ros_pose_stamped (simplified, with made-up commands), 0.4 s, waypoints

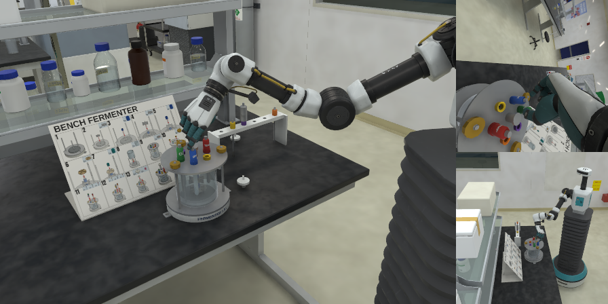R 685 -240 236, 42 -16 -89, 36 93 0, 18, tips 15 23 124, 15 70 126, 7 43 71, -10 41 61, -22 40 57. Base. Camera 649 739 710, -5 -88 -46, -100 8 -4
pose: {position: {x: 0.6854, y: -0.2401, z: 0.2361}, orientation: {x: 0.181, y: 0.955, z: -0.042, w: 0.230}}
gripper: {position: 0.0185}
thumb: {thumb_x: 0.0153, thumb_y: 0.0232, thumb_z: 0.1239}
index: {index_x: 0.0149, index_y: 0.0700, index_z: 0.1255}
middle: {middle_x: 0.0067, middle_y: 0.0433, middle_z: 0.0715}
ring: {ring_x: -0.0100, ring_y: 0.0408, ring_z: 0.0611}
little: {little_x: -0.0215, little_y: 0.0398, little_z: 0.0567}
base: {forward: 0.0000, left: 0.0000, turn_left: 0.000}

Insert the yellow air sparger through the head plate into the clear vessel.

pose: {position: {x: 0.6599, y: -0.3083, z: 0.2561}, orientation: {x: 0.292, y: 0.931, z: -0.068, w: 0.208}}
gripper: {position: 0.0189}
thumb: {thumb_x: 0.0145, thumb_y: 0.0226, thumb_z: 0.1240}
index: {index_x: 0.0146, index_y: 0.0704, index_z: 0.1255}
middle: {middle_x: 0.0067, middle_y: 0.0431, middle_z: 0.0742}
ring: {ring_x: -0.0100, ring_y: 0.0402, ring_z: 0.0653}
little: {little_x: -0.0216, little_y: 0.0398, little_z: 0.0586}
base: {forward: -0.0002, left: -0.0003, turn_left: 0.000}
